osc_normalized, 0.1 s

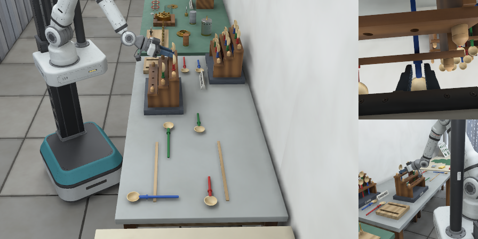R 531 408 1067, 43 81 -39, -88 47 0, 23. Base. Camera 2025 -464 1969, -68 42 -60, 52 85 0

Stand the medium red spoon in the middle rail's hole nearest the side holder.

[-0.017, -0.029, 0.015, 0.000, 0.000, 0.000, 0.59, 0.000, 0.000, 0.000]
